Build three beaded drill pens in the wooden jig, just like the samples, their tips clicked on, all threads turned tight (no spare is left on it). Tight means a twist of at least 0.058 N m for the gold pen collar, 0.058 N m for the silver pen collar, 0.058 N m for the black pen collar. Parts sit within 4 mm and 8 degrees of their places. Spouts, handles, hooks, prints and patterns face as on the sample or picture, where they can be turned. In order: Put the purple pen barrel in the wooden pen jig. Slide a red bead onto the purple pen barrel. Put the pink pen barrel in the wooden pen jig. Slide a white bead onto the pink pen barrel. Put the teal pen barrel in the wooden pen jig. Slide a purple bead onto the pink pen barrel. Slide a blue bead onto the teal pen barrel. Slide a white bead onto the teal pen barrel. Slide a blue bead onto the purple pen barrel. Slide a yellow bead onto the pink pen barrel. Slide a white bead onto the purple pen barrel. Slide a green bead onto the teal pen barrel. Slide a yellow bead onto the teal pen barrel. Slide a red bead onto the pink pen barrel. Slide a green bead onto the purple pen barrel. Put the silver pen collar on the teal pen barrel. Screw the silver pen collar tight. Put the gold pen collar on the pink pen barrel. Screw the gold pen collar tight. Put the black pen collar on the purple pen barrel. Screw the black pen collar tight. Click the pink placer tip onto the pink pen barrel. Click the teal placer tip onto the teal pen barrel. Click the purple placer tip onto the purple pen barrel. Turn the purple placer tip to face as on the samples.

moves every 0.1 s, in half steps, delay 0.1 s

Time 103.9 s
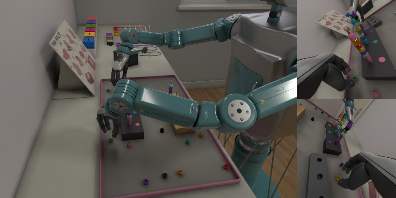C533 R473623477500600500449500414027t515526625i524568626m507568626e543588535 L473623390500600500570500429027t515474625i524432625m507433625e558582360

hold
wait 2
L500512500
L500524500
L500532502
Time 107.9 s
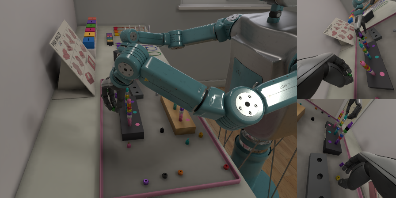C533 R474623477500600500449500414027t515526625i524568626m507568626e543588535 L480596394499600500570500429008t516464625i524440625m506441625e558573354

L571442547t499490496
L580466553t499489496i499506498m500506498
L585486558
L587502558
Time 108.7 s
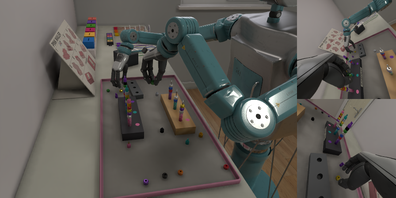C533 R474623477500600500449500414027t515526625i524568626m507568626e543588535 L514588417499600500570500429008t515463624i524441625m506441625e563580348

L582530555
L569532547
L553534536
L531530520
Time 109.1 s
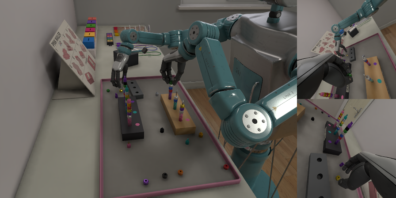C533 R474623477500600500449500414027t515526625i524568626m507568626e543588535 L529593426499600500570500429008t515463624i524441625m506441625e563584350

L514522511
L504512503
L502506502
hold
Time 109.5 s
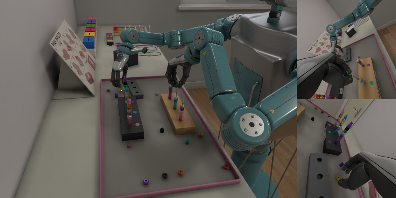C533 R474623477500600500449500414027t515526625i524568626m507568626e543588535 L533598429500600500570500429008t515463624i524441625m506441625e564587351

hold
hold
L502502500
L504504503
L505506505
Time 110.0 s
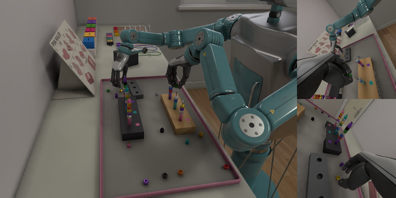C533 R474623477500600500449500414027t515526625i524568626m507568626e543588535 L533598429500600500570500429008t515463624i524441625m506441625e564587351

L505508505
L504510503
L502510500
L500510500
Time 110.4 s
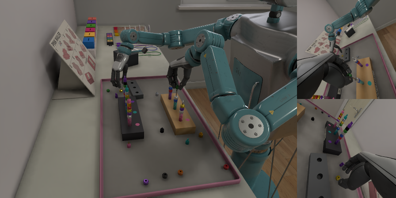C533 R474623477500600500449500414027t515526625i524568626m507568626e543588535 L534600430500600500570500429008t515463624i524441625m506441625e564589351

L500512500
L500512500
L500510500
hold
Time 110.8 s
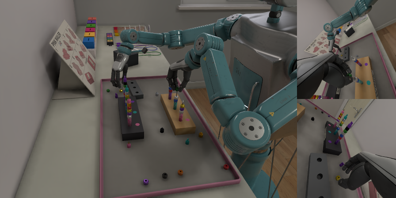C533 R474623477500600500449500414027t515526625i524568626m507568626e543588535 L534602430500600500570500429008t515463624i524441625m506441625e565590351

hold
hold
R500512500 L500504500
R500524500 L498510500
R500534498 L498520500
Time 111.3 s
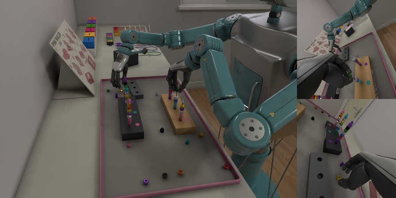C533 R474626477500600500449500414027t515526625i524568626m507568626e543589535 L534604430500600500570500429008t515463624i524441625m506441625e565591350

R500534498 L500524500
R500528500 L500520500
R500518500e503502505 L500514500
R500508500 L500508500
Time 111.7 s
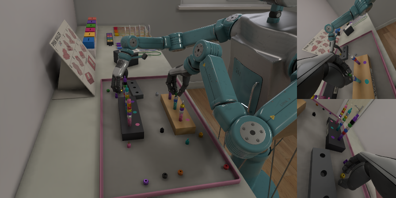C533 R474631476500600500449500414027t515526625i524568626m507568626e544591535 L534607430500600500570500429008t515463624i524441625m506441625e567593350

hold
hold
Rt500507500i500494500m500494500 Lt500495499i500503500m500503499
Lt500499500i500501500m500501500
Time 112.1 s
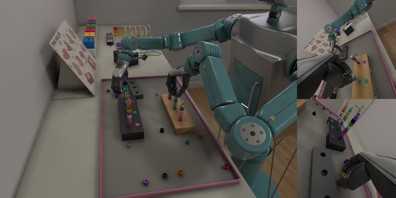C533 R474632477500600500449500414027t515526625i524568626m507568626e544591535 L534608430500600500570500429008t515464624i524441625m506441625e567593350

Rt500507499i500493499m500494499 Lt500501500i500499500m500499500
Rt500506499i500493499m500494499 Lt500501500i500498500m500498500
Rt500505500m500494500 Lt500501500i500497500m500497500
Rt500499500i500499500m500498500 Lt500502500i500497500m500497500
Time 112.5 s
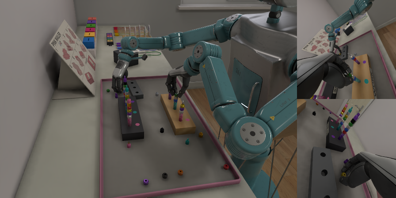C533 R474632477500600500449500414011t515533624i524559625m507560625e544591535 L534608430500600500570500429012t515466624i524439625m506439625e567593350

Rt500504499m500499499 Lt500508500i500493500m500493500
Rt501509497i499498499m499498498 Lm500495500
Rt501513496i499496499m499496498 Li500497500
Rt501509497m500496498 Li500499500
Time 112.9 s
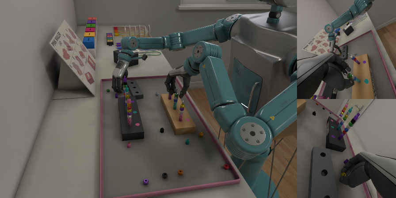C533 R474632476500600500449500414009t515535624i524559625m506559625e544591535 L534608430500600500570500429026t515473624i524432625m506433626e567593350

Rt500509497i499494498m500495498
hold
hold
hold
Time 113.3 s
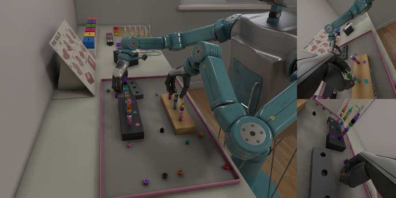C533 R474632476500600500449500414009t515535624i524558625m506559625e544591535 L534608430500600500570500429026t515474624i524432625m506433626e567593350

Rt501510497m500494498 L500494500
L500484500
L500464500500502500500
L500442498500504500500
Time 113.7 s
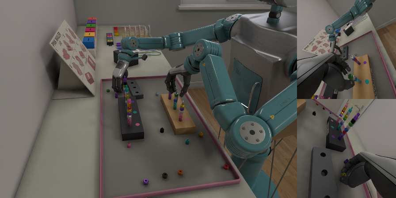C533 R474632476500600500449500414009t515535624i524558625m506559625e544591535 L534605430500600500570500428026t515474624i524432625m506433626e566591350

R500494500 L504430489500506500500
R502486500 L513430474500508500500
R507470495 L522448455500508500500
R517454487 L529482438500508500500
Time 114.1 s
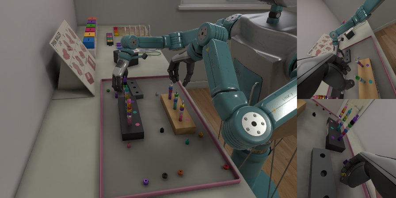C533 R474630476500600500449500414009t515535624i524558625m506559625e544591535 L536592426500600500566501425026t515474624i524432625m506433626e563585350

R533444475 L536514423498510500500
R549440462 L540532412498512500500
R563440450 L543540406500514498500
R573446444 L545544404500512498500
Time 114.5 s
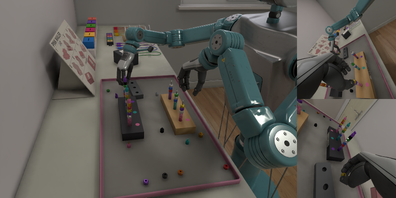C533 R482618470500600500449500414009t515535624i524558625m506559625e544588537 L543595410499600500561500420026t515474624i524432625m506433626e574587336

R577456442 L545546404500512500500
R577462440 L545544404498512500500
R580466437 L545544404498512498500
R580468437 L543546406500512498500
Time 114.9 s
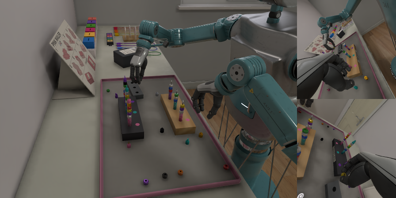C533 R498609458499600500449500414009t515535624i524558625m506559625e543587537 L553604390499600500553500415026t515474624i524432625m506433626e600589319

R580470437 L542550408500514500500
R580472437 L544552408498514500500
R582472437e479488458 L539552417498512500500
R582474439 L530550430498510500500
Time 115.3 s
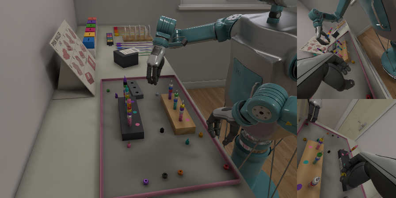C533 R515603445500600500449500414009t515535624i524558625m506559625e540586531 L562615371500600500545500411026t515474624i524432625m506433626e628572310

R573478444 L521542449
R562484450 L513532470500504500500
R547488464 L506518487500502500500
R530496477 L503508496
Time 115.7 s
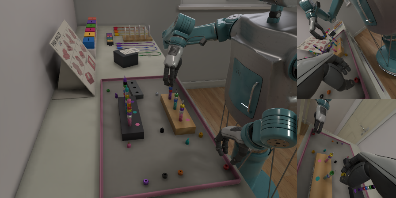C533 R530598433500600500449500414009t515535624i524558625m507559625e535583518 L566623361500600500541500409026t515474624i524432625m506433626e634553310

R516500489498500500500
R507502495 L500502500
hold
hold
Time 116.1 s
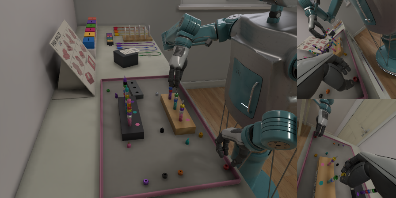C533 R533598431500600499449499414009t515535624i524558625m507559625e535584516 L566623361500600500541500409026t515474624i524432625m506433626e634553310

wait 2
R500502498
R505504497
R507506495
R507508495
R503510496
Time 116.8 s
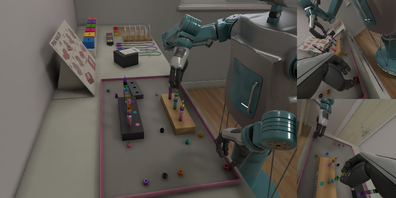C533 R533599430500600500449500414009t515535624i524558625m507559625e535584516 L566623361500600500541500409026t515474624i524432625m506433626e634553310

R500510500m499493497
R500512500
R500512500
R500512500
